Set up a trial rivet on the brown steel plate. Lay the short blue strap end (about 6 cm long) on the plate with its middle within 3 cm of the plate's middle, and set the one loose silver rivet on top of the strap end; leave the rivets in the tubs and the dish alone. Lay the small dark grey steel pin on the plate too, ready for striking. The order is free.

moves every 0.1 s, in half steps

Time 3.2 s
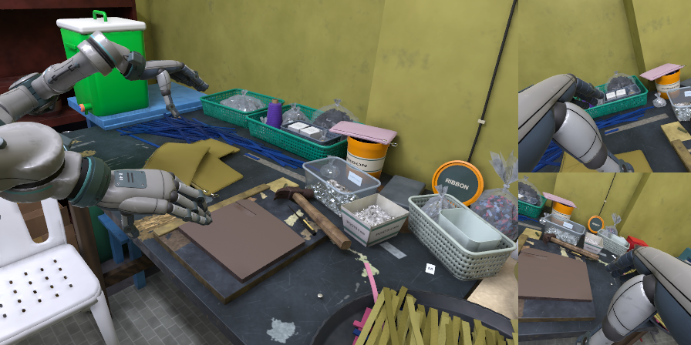C526 R467579375519592533594473522093t515490622i521603619m504605623r487605619l472601598e399520276 L461560477554584503445538426093t515510622i521397619m504395623r487394619l472398598e354565501

hold
Lm500501500
Li498500500m500515501r500508502l500502501
Li496500500m500539494r500536501l501519507
Li495500500m501557477r501558485l504543503
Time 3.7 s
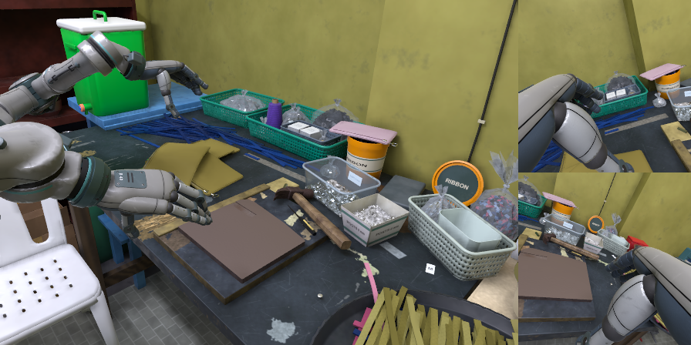C526 R467579375519592533594473522093t515490622i521603619m504605623r487605619l472601598e399520276 L461560477554584503445538426090t515510622i519397619m504413623r487407622l472404601e354565501

Lm502550466r503560464l508560482
Lm502529471r504537462l509547467
Lr503515473
Lm501503494l503506488
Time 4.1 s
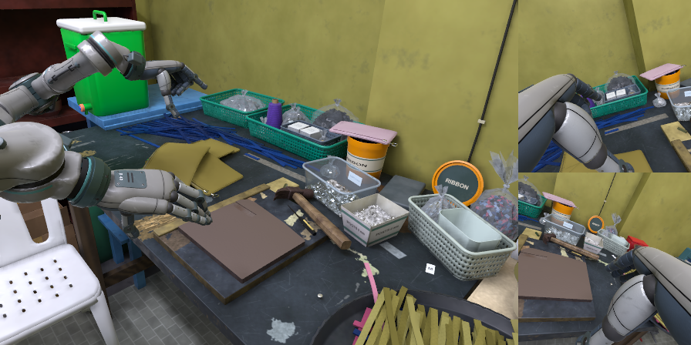C526 R467579375519592533594473522093t515490622i521603619m504605623r487605619l472601598e399520276 L461560477554584503445538426065t515510622i516397619m506463589r491467584l480466577e354565501

Lr500501495l501501498
Rm500499500 Ll501501498
Ri498500500m500485501r500493502l500498501 Lr500501498
Ri496500500m500461494r500464501l501481507 Ll501501498
Ri495500500m501443477r501442485l504457503 Ll501500498
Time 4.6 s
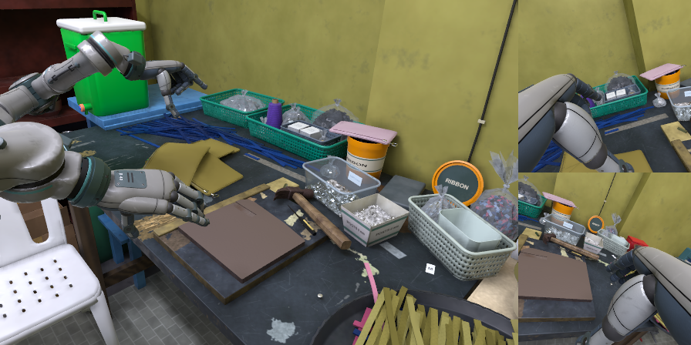C526 R467579375519592533594473522090t515490622i519603619m504587623r487593622l472596601e399520276 L461560477554584503445538426065t515510622i516397619m507464587r491469579l481468572e354565501

Rm502450466r503440464l509440482 Lr500500499
Rm502471471r504463462l509453467
Rr503485473l507475471
Rm501497494r501498490l502495487
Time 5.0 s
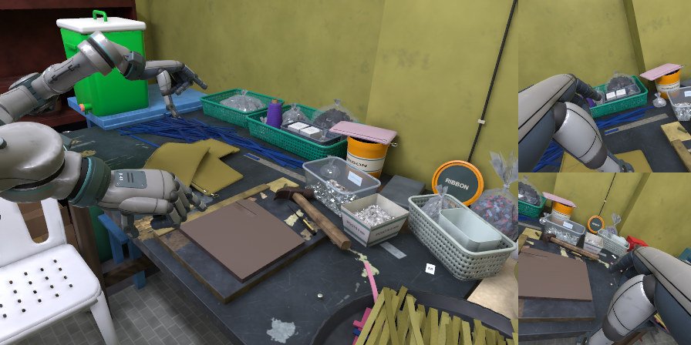C526 R467579375519592533594473522066t515490622i516603619m506538591r491534587l480536581e399520276 L461560477554584503445538426065t515510622i516397619m507464587r491469578l481468570e354565501

Rr500499495l501499498 Lt500499500i500501500
Rr500499497l501499497 L503504504t500488500i499511503
L506508510502500501500t500488500i499510503
Rr500499498 L509512516503500504500t500489500
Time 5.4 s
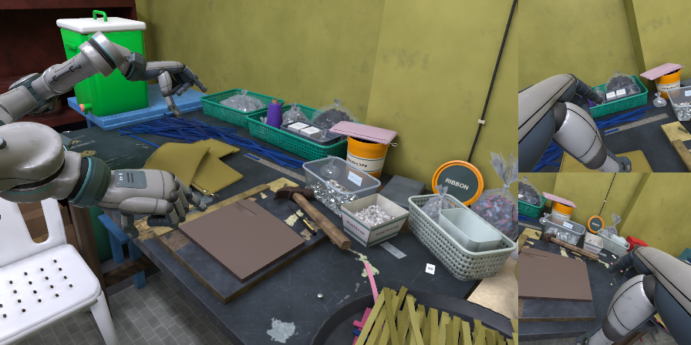C526 R467579375519592533594473522065t515490622i516603619m507536587r491532580l481533573e399520276 L462560478554584503445538426055t515503622i515403620m507464587r491469578l481468570e354566501

L510516519503500504500t500491495i500507499
L513520523503500504500t500489487i500511489
L514522528503500504500t500491487i501513484
L517526532504500505500t501490489i501510486
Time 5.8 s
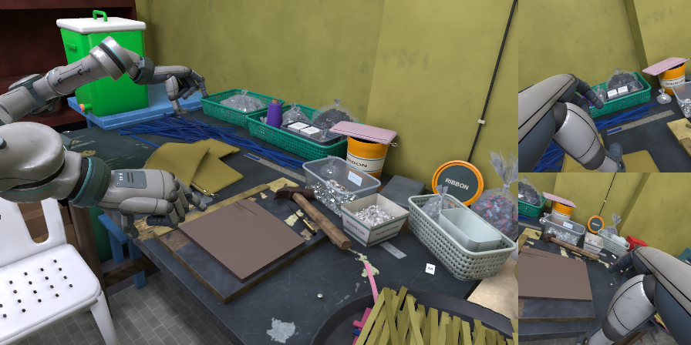C526 R467579375519592533594473522065t515490622i516603619m507536587r491531579l481532571e399520276 L465565483551586505444538427032t515488611i515418613m507464587r491469578l481468570e353566501

L519526536504500505500t502488493i502510493
L519528536503500506500t502488495i502510497
L519530536503500506500t501489498i501511499
L519530536506500506500t500497499i500505500
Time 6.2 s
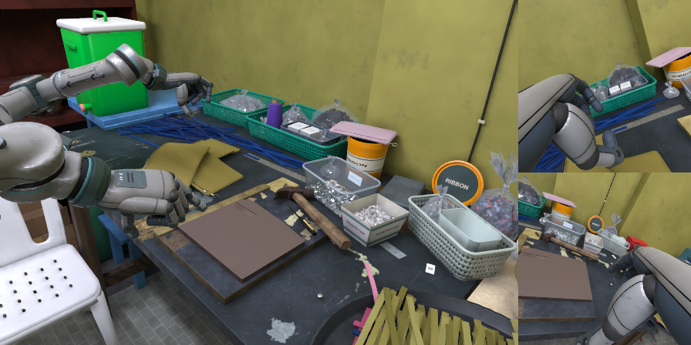C526 R467579375519592533594473522065t515490622i516603619m507536587r491531579l481532571e399520276 L469571491547588507442537428012t517474604i517431605m507464587r491469578l481468570e354566501

L519528536506500506500t500499500i500504500
L519528536504500505500
L521530537504500505500t500498500
L521530537504500505500t500500499
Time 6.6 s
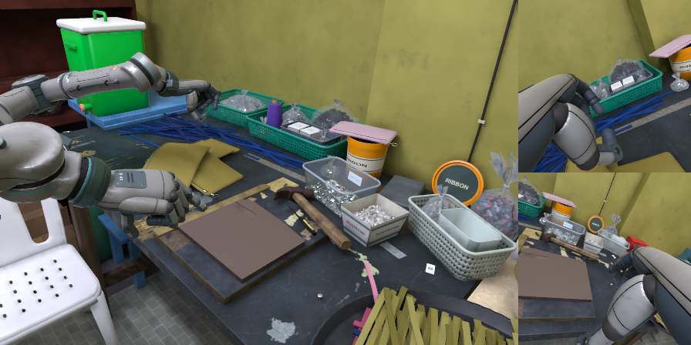C526 R467579375519592533594473522065t515490622i516603619m507536587r491531579l481532571e399520276 L472577498544589510440538429009t517473604i518434605m507464587r491469578l481468570e355566501

L519528536503500506500t500496498i501506497m500501498r500500498l501500499
L519530536505500507500t500499500i500501500m499500500r500500499l501500500
L519528536506500506500t501496499i501504498m500500498r500500498l501500499
L521528537504500505500t500500501i499497501m500499501r500500501l500500501
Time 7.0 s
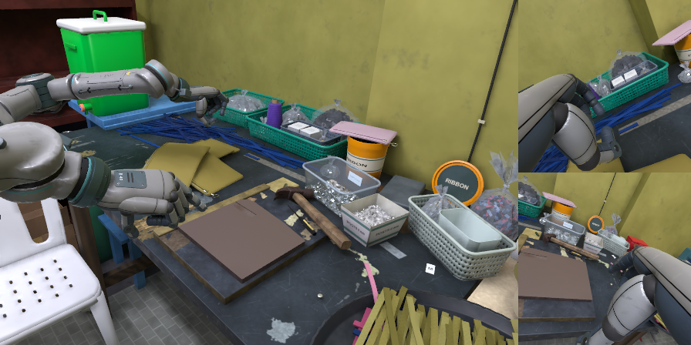C526 R467579375519592533594473522065t515490622i516603619m507536587r491531579l481532571e399520276 L477583506540591513438537430004t517470603i518437604m506464586r491469577l482468570e358564501

L519528536504500505500
L519530536504500505500
L520530534504500505500
L519528536504500505500l501500500
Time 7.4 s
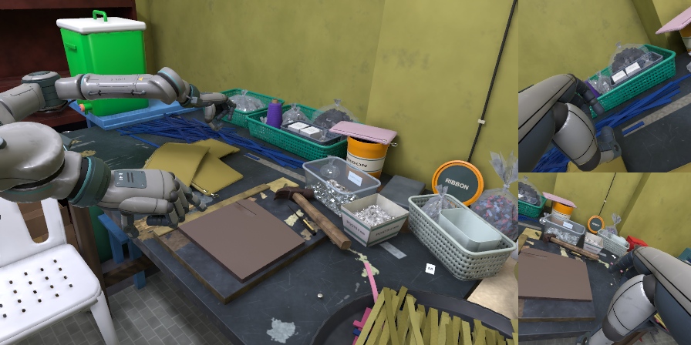C526 R467579375519592533594473522065t515490622i516603619m507536587r491531579l481532571e399520276 L482590515536592517437537432006t517470604i518435605m506463587r492469578l481468571e362563501

L519526533505500507500
L517526532503500506500
L516522529504500505500
L513520526
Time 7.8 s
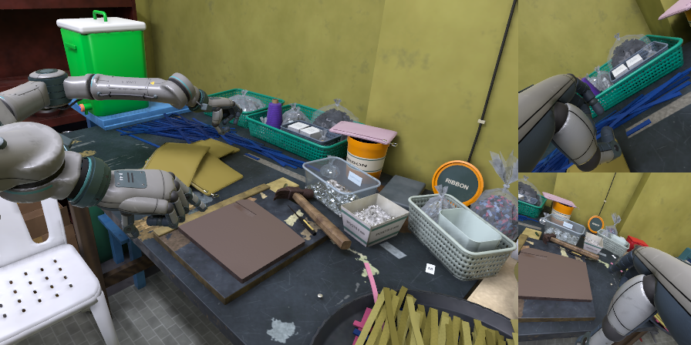C526 R467579375519592533594473522065t515490622i516603619m507536587r491531579l481532571e399520276 L486596522531593519435536433006t517470604i518435605m506463587r492469578l482468570e366561501

L512516520504500502500
L509514516
L508510514501500503500
L504508509
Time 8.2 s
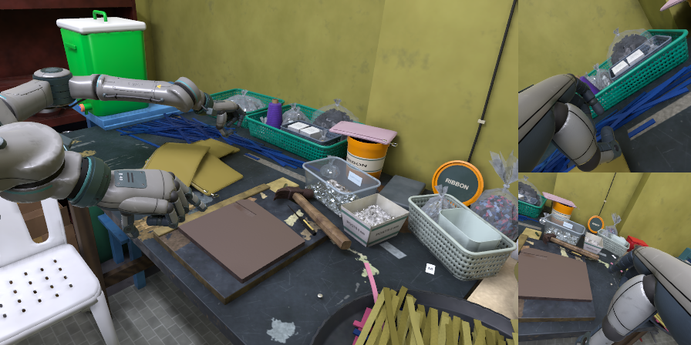C526 R467579375519592533594473522065t515490622i516603619m507536587r491531579l481532571e399520276 L488599526530593521434536433006t517470604i518435605m506463587r492469578l482468570e369560501

hold
L500500500
hold
hold
L506508501498500504500
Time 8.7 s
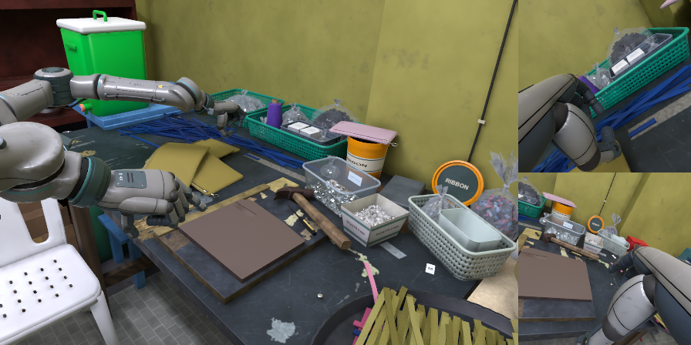C526 R467579375519592533594473522065t515490622i516603619m507536587r491531579l481532571e399520276 L488599526529593521434536433006t517470604i518435605m506463587r492469578l482468570e370560500

L513518505493500510500
L523532508485500515500
L530544512480500521500
L536548513476498523500
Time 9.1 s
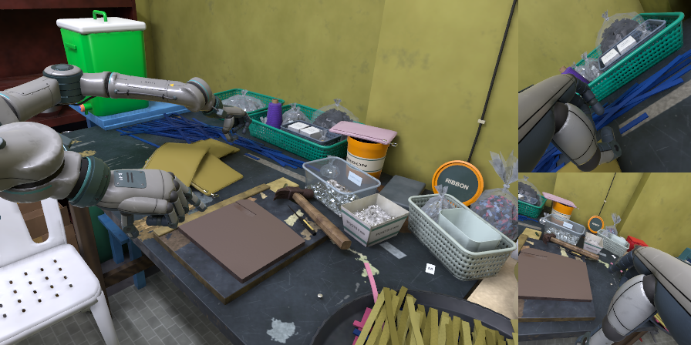C526 R467579375519592533594473522065t515490622i516603619m507536587r491531579l481532571e399520276 L492606528519598511431521431006t517470604i518435605m506463587r492469578l482468570e379558498

L538550514475498525500
L533544511478500524500
L523532508481500519500
L516524504487498511500
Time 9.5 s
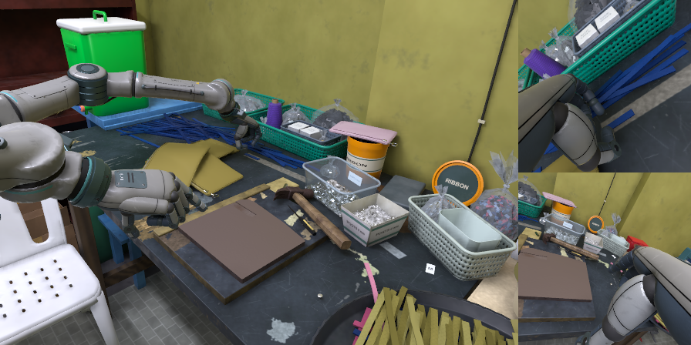C526 R467579375519592533594473522065t515490622i516603619m507536587r491531579l481532571e399519276 L499616529502600494430497429006t517470604i518435605m506463587r492469578l482468570e397557491

L511524504494500506500
L507526504
L504528502
L500528500
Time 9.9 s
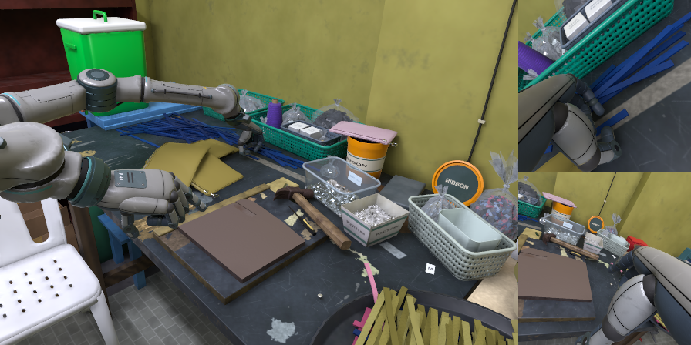C526 R467579375519592533594473522065t515490622i516603619m507536587r491531579l481532571e399519276 L500621529499600491430493429006t517470604i518435605m506463587r492469578l482468570e402559488

L499524502
L499516502
Li500499501
hold
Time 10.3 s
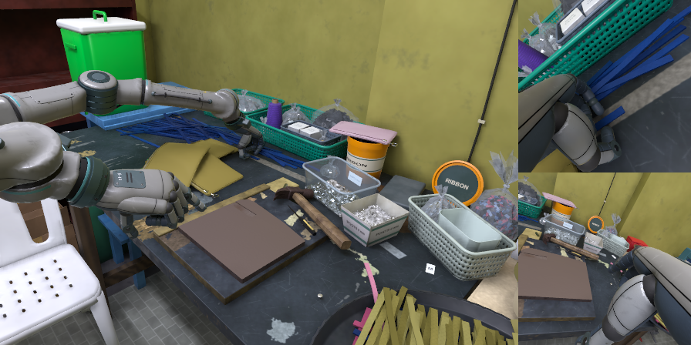C526 R467579375519592533594473522065t515490622i516603619m507536587r491531579l481532571e399519276 L500624530500600492430494429005t517470604i518435603m506463587r492469578l482468570e402560488

hold
L498512499i499498503
L498516499t500495500i500503502e499512502
Li500503501
L498516499498500504500i500503501
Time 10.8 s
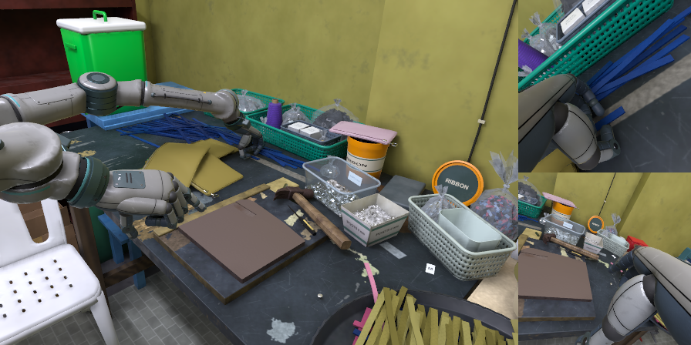C526 R466579374519592533594473522065t515490622i516603619m507536587r491531579l481532571e399520276 L501624530500600492430494429001t517467604i519438603m506463587r492469578l482468570e402561488

Lt500497500i500503501
hold
Lt500498500
Lt501500499i500501501m500501499r500500499
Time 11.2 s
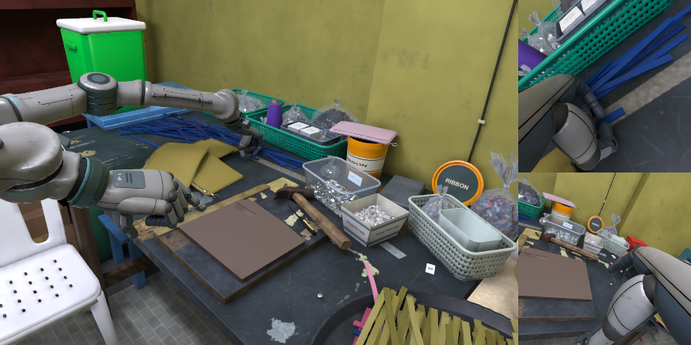C526 R466579374519592533594473522065t515490622i516603619m507536587r491531579l481532571e399520276 L500624529500600491430494429000t517464604i519442602m506463587r492469578l482468570e402561488

Lt501497498i501503499m500502496r500501496l501501497
Lt501496498i501503499m500502496l502501496
L498502499i500503500m500502496r500501496
L500490500t500497500m500502496r500501496l502500496
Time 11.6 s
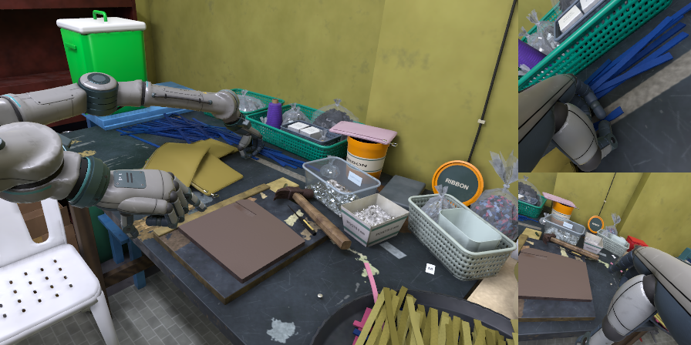C526 R467579375519592533594473522065t515490622i516603619m507536587r491531579l481532571e399520276 L500624529499600491430493429000t518462602i520444602m507466582r492470575l483469566e402561488

L500484500501500498500t500498500m500502496r500501496l501501496
L498480499505500496500t500498500m500501496r500501496
L494478499509500491500i500501500r500501496l500500498
L493476496511498488500t500499500m500499499r500500498l500499501
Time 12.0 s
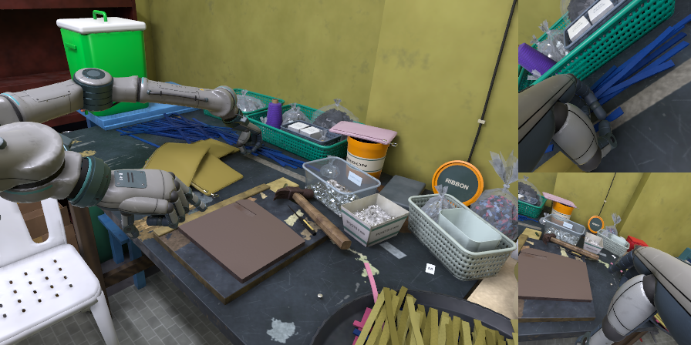C526 R467579375519592533594473522065t515490622i516603619m507536587r491531579l481532571e399520276 L500620529504600496430500429000t518461603i519444603m507467578r492471570l483470562e398559490

L493478496512498486500m500499501r500499500l500499502
L494482494511500488500m500499503r500499502l500499504
L497490496t499502501i499496501m500498507r499498507l499499507
L499498497501500498500m500497507r499500505
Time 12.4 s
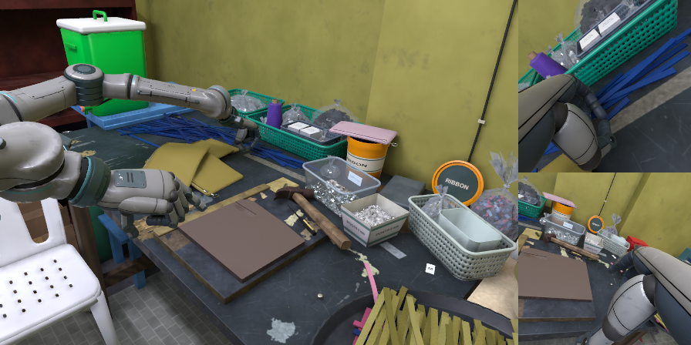C526 R467579375519592533594473522065t515490622i516603619m507536587r491531579l481532571e399520276 L499617529510599502431509428000t517461604i519443603m507465583r491469576l482469567e392557493

Lt500502501m500499504r499499503
Lm499499503r500500501l500499502
L501500503t500505501i499496501
L503504506496496503500
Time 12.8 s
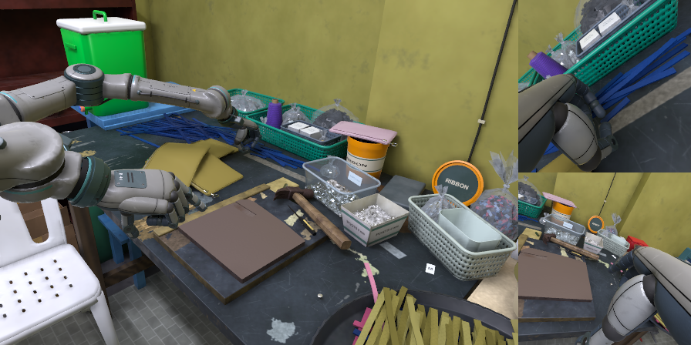C526 R467579375519592533594473522065t515490622i516603619m507536587r491531579l481532571e399520276 L499617529510599502431509428000t518464604i519440604m506464587r491469578l481468570e392557493

L506508510493490505500t500503500
L508510514491484509500
L510512515490482510500
L509510512490484510500
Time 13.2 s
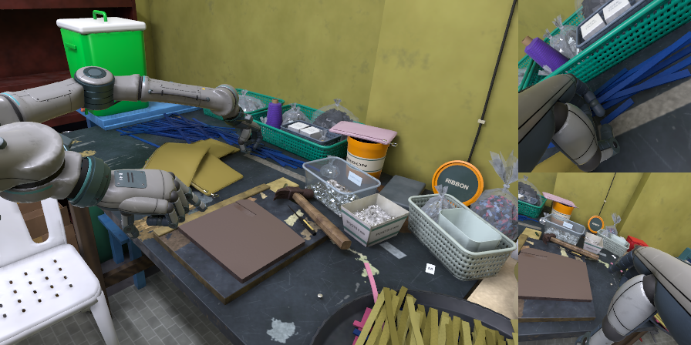C526 R467579375519592533594473522065t515490622i516603619m507536587r491531579l481532571e399520276 L501619532504600495439498420001t518467604i518438604m506464587r491469578l481468570e400558489

L506510510491486509500
L505512507494490506500
L504516505
L503518504
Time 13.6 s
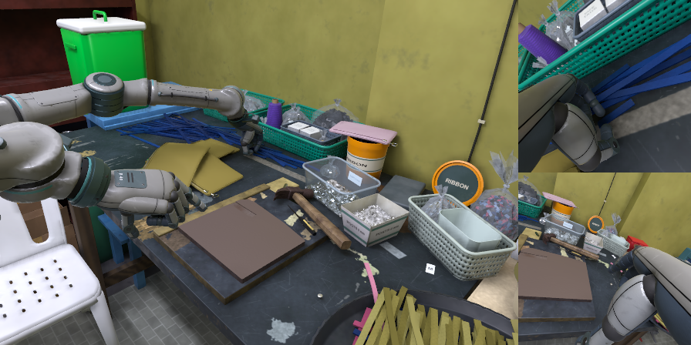C526 R467579375519592533594473522065t515490622i516603619m507536587r491531579l481532571e399520276 L502622533501600491444493417001t518467604i518438604m506464587r491469578l481468570e407561484

L501518503
L500516500
L500514500
L498514499
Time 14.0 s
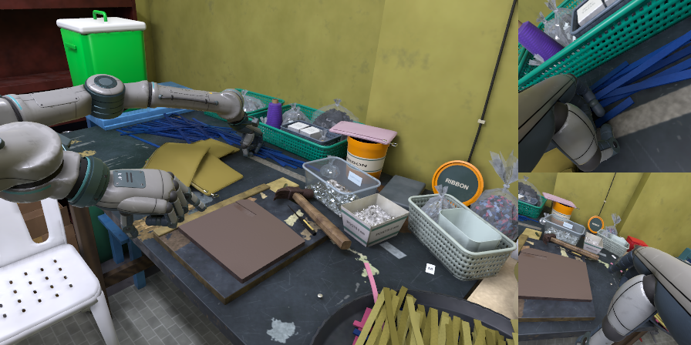C526 R466579375519592533594473522065t515490622i516603619m507536587r491531579l481532571e399520276 L502624533501600492444494417000t518467604i519439603m506464587r491469578l481468570e408562483

hold
Li500498503
Lt500501500
Li499498503
L501514498
L501516498t500496500i500502502
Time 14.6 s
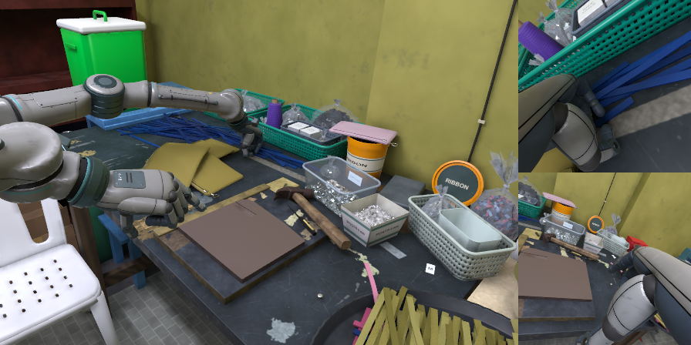C526 R466579375519592533594473522065t515490622i516603619m507536587r491531579l481532571e399520276 L502624533502600492444494417001t518467604i519439603m506464587r491469578l481468570e407562483

Lt500497499i500501501m500500499r500500499l501500500
Lt500495498i500503500m501502496r500501496l501501497
Lt500495498i500503500l502501496
Li500502500m500502496r500501496
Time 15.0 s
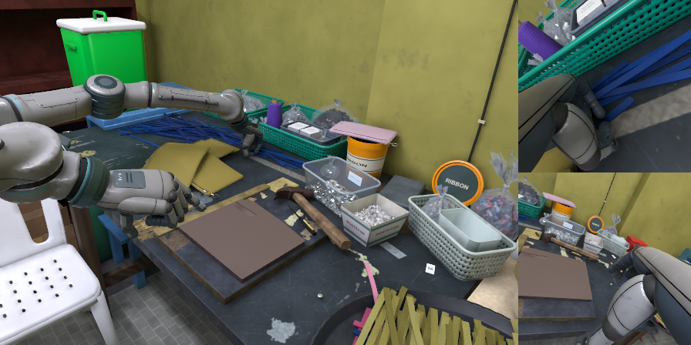C526 R467579375519592533594473522065t515490622i516603619m507536587r491531579l481532571e399520276 L502624533502600492444494417000t518463602i519443602m507465584r491470576l482469567e408562483

Lt500496499i500502500m500502496r500501496l502500496
Lm500502496r500501496l501500496
Li500502500m500501496r500501496l501501496
Lt501498500i500501501m500501496r500501496l501501496
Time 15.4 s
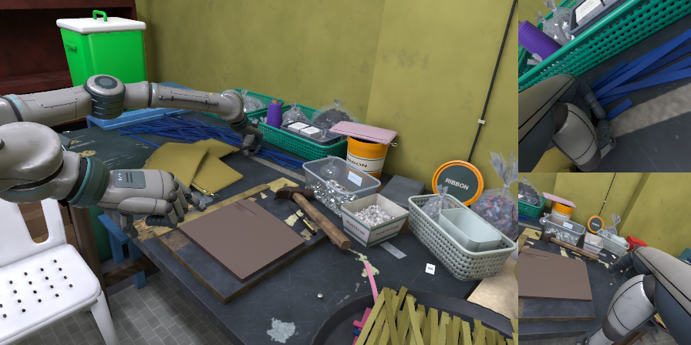C526 R467579375519592533594473522065t515490622i516603619m507536587r491531579l481532571e399520276 L502625533501600492444494417000t517461602i520444601m507467579r492471571l483469562e408562483

Lt501499501i500500502m500501496r500501496l500500498
L499502502m500500498r500500497l500499501
L497494501m500499501r500499500l500499504
L497488501m500498503r500499502l500499505
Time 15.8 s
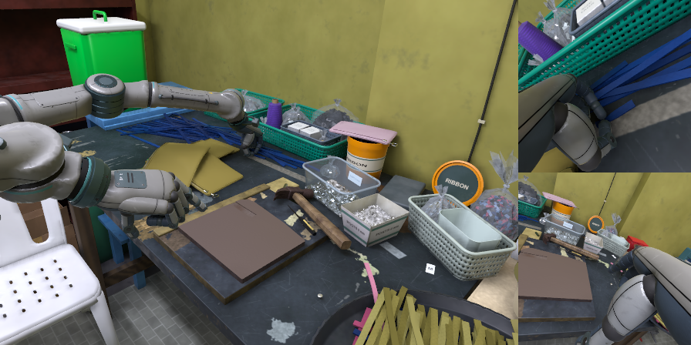C526 R467579375519592533594473522065t515490622i516603619m507536587r491531579l481532571e399520276 L502624533501600491444493417000t518461603i519443603m507467577r492471570l483469562e407561484

L496480498504500497500t500499500m500498504r500499503l500500505
L492474493509500491500m500499504r500499503l500500504
L487474491511498488500m500499504l500500504e447480535
L484478491512498486500r500500501l500499503
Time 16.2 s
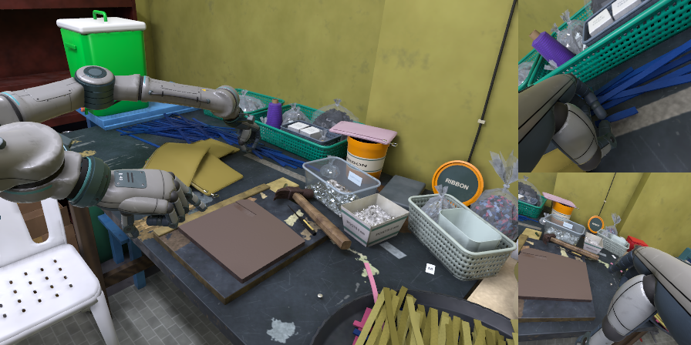C526 R467579375519592533594473522065t515490622i516603619m507536587r491531579l481532571e399520276 L500618532507600498445503417000t518461604i519443604m507466582r492470574l482469566e400558489

L489482492511500488500m500499502r500500501
L495490493m500499502l500499502
L499496497501500498500
hold
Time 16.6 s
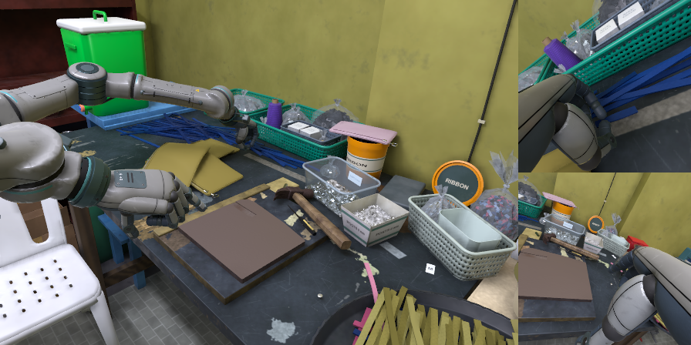C526 R467579375519592533594473522065t515490622i516603619m507536587r491531579l481532571e399519276 L499616531512599502445508417000t518461604i519443604m507465584r492470575l482468568e395556492

L500502500r499500500
L499498497
L500486484505500496500
L499470465510500490500
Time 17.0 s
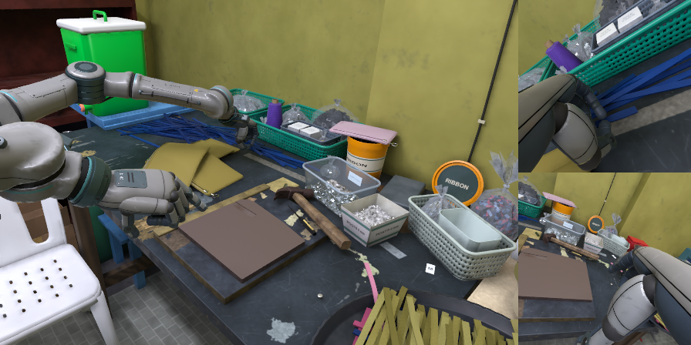C526 R467579375519592533594473522065t515490622i516603619m507536587r491531579l481532571e399519276 L499615530513599503445510417000t518461604i519443604m507465584r491469576l482468568e393555493

L497454446512500486500l501500501
L497444430514500483500
L496448416514498483500m500500501
L496458407513498484500
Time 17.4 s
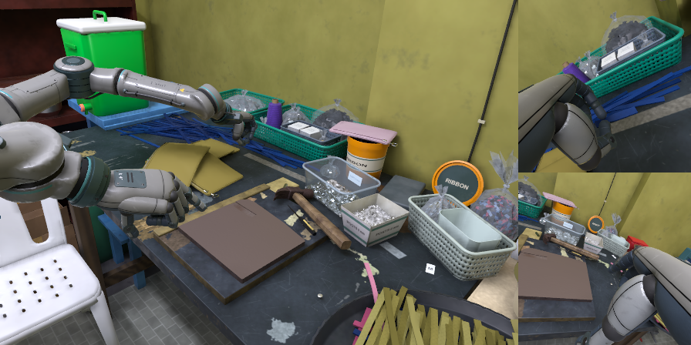C526 R467579375519592533594473522065t515490622i516603619m507536587r491531579l481532571e399519276 L498603513527595515449527419000t518461604i519443604m507465585r491469576l482468569e386553495

L496474402506500489500e497498501
L495486400497500494500
L496496398492500498500
L497498396492500498500
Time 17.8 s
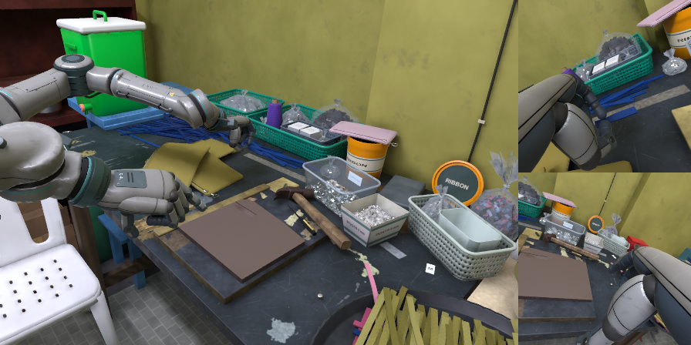C526 R467579375519592533594473522065t515490622i516603619m507536587r491531579l481532571e399519276 L497600491531594513450528418000t518461604i519443604m507465585r491469576l482468569e387551495

L496502398493500501500
L496500398493500501500
L496500398493500501500e537488479
L496500398494500499500
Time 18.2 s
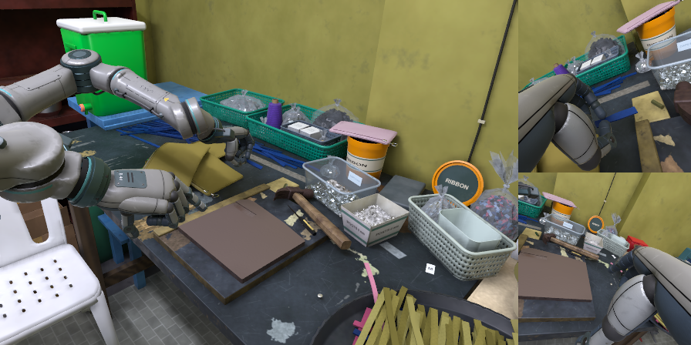C526 R467579375519592533594473522065t515490622i516603619m507536587r491531579l481532571e399519276 L496600468531594509450524417000t518461604i519443604m507465585r491469576l482468569e394548491

L494502399493500501500
L495500397491502500500
L496502398492500502500
L496508398491500509500e551484453
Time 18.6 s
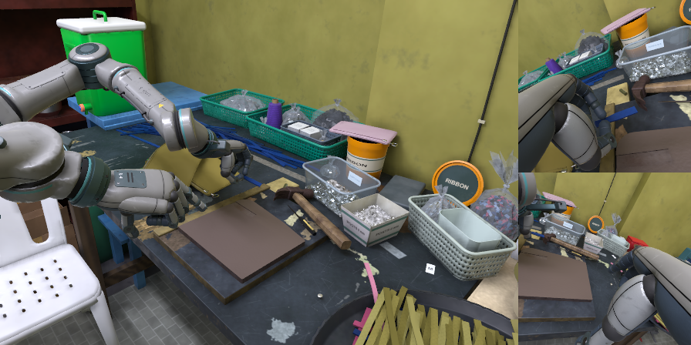C526 R467579375519592533594473522065t515490622i516603619m507536587r491531579l481532571e399519276 L495600446531595504450519415000t518461604i519443604m507465585r491469576l482468569e404543483

L497514401493500517500e556488444
L497520401496500525500e558484431
L498524408495500529500e555490428
L496526416495500529500e549500431
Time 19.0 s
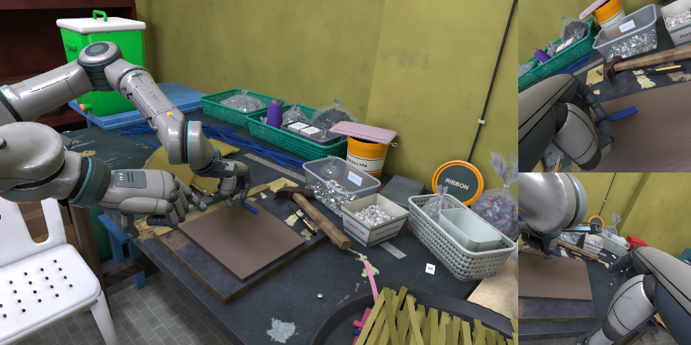C526 R467579375519592533594473522065t515490622i516603619m507536587r491531579l481532571e399519276 L493605425512599500448506415000t518461604i519443604m507465585r491469576l482468569e416540469

L498522442496500528500
L499516465497500521500
L495518479498500512500
L492526486
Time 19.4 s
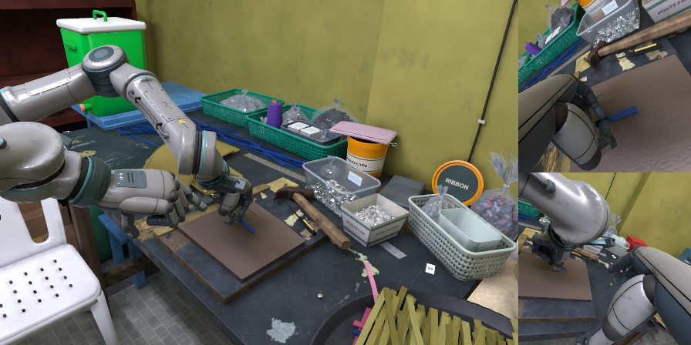C526 R467579375519592533594473522065t515490622i516603619m507536587r491531579l481532571e399520276 L491610417499600498448498415000t518461604i519443604m507465585r491469576l482468569e421541460

L491530495
L492530502
L494526503e502516508
L497520501i499500500
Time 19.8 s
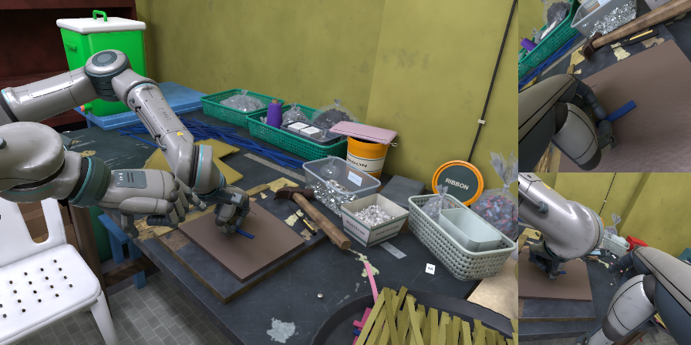C526 R467579375519592533594473522065t515490622i516603619m507536587r491531579l481532571e399519276 L490616417499600498448498415000t518461604i519443604m507465585r491469576l482468569e422543460

Lt500502500i499498500r500499500
L500502500t500506501i499494501m499499501r500499501l500499502
L500498500t500508502i499492502m499499502r500499501
L502498501t500507500r500500501
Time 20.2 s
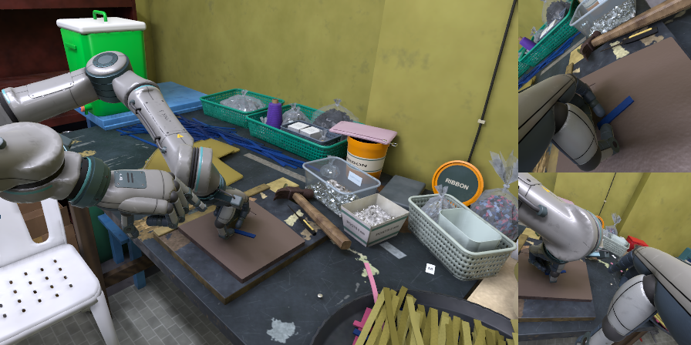C526 R467579375519592533594473522065t515490622i516603619m507536587r491531579l481532571e399519276 L490616417499600498448498415000t518466605i518438604m506464586r491468577l481468570e422544460

L502498501i499495501m500500501
L500498500
L500498500
Li500500499
Li500501500
hold
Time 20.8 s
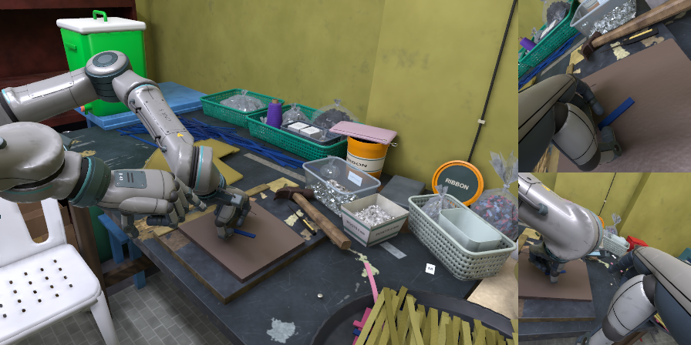C526 R467579375519592533594473522065t515490622i516603619m507536587r491531579l481532571e399519276 L490616417499600498448498415006t518470604i518434605m506464587r491469578l481468570e422544460

L500496500
L499476502
L502454505501502498500t500502500i500498500
L508446523501504498500e483484518
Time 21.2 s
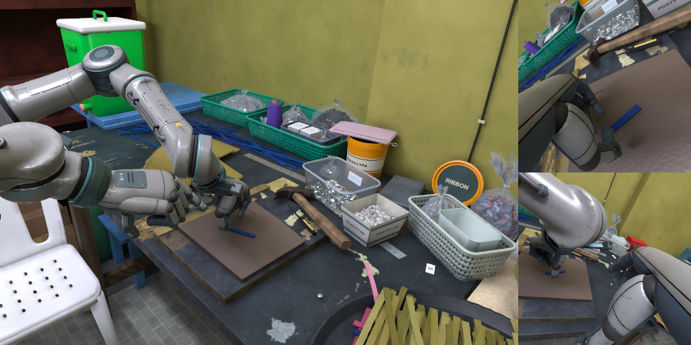C526 R467579375519592533594473522065t515490622i516603619m507536587r491531579l481532571e399519276 L491609418500600499447499415007t518471604i518434605m506464587r491469578l481468570e421541460

L516452541502510496500e480496532
L521468553507520492500e472504546
L521486557509528487500e470514552
L526494569510532485500e462524561
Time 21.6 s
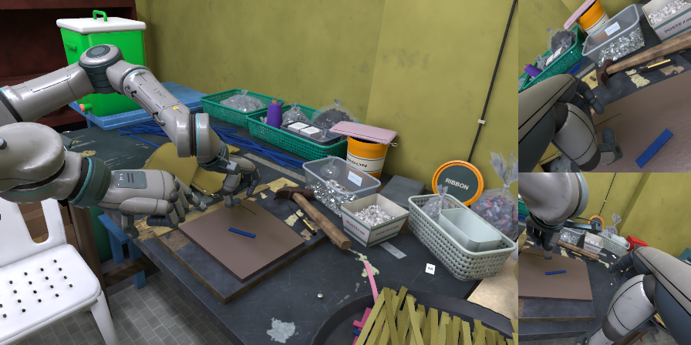C526 R467579375519592533594473522065t515490622i516603619m507536587r491531579l481532571e399520276 L495603430507600503434507425009t518472604i518433605m506464587r491469578l481468570e416542470

L530492578510532485500e456528565
L531492585510532482500e449528564
L531494585510532482500e448530558
L531494585510532485500
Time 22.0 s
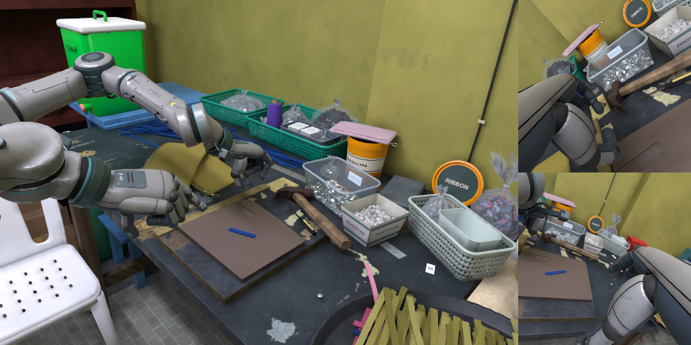C526 R467579375519592533594473522065t515490622i516603619m507536587r491531579l481532571e399520276 L503601448520598508420521444009t518472604i518433605m506464587r491469578l481468570e406548483

L534492584510532485500
L529494580509532484500
L527496576508530486500
L521496562507522488500
